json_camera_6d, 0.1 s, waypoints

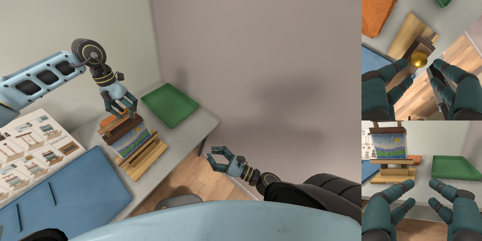R 141 153 545, -78 -35 52, 61 -64 47, 22, tips 19 -19 131, 19 19 131, -19 19 131, -19 -19 131. L -219 -34 488, 14 68 72, 99 -4 -16, 40, tips 19 26 130, 19 -31 131, -19 -23 131, -19 24 131. Base. Camera 697, 0 -59 -81
{"right": {"position": [0.141, 0.153, 0.545], "rotation": [-0.168, -0.684, -0.710, 0.605, -0.640, 0.473], "gripper": 0.022, "thumb": [0.019, -0.019, 0.131], "index": [0.019, 0.019, 0.131], "middle": [-0.019, 0.019, 0.131], "ring": [-0.019, -0.019, 0.131]}, "left": {"position": [-0.219, -0.034, 0.488], "rotation": [0.081, -0.731, 0.677, 0.987, -0.038, -0.159], "gripper": 0.040, "thumb": [0.019, 0.026, 0.130], "index": [0.019, -0.031, 0.131], "middle": [-0.019, -0.023, 0.131], "ring": [-0.019, 0.024, 0.131]}, "base": [0.000, 0.000, 0.000]}

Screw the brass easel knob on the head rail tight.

{"right": {"position": [0.140, 0.153, 0.545], "rotation": [-0.169, -0.683, -0.710, 0.605, -0.641, 0.472], "gripper": 0.022, "thumb": [0.019, -0.019, 0.131], "index": [0.019, 0.019, 0.132], "middle": [-0.019, 0.020, 0.130], "ring": [-0.019, -0.019, 0.131]}, "left": {"position": [-0.215, -0.035, 0.489], "rotation": [-0.135, -0.709, 0.692, 0.980, -0.201, -0.014], "gripper": 0.034, "thumb": [0.019, 0.025, 0.131], "index": [0.019, -0.026, 0.131], "middle": [-0.019, -0.025, 0.131], "ring": [-0.019, 0.024, 0.131]}, "base": [0.000, 0.000, 0.000]}
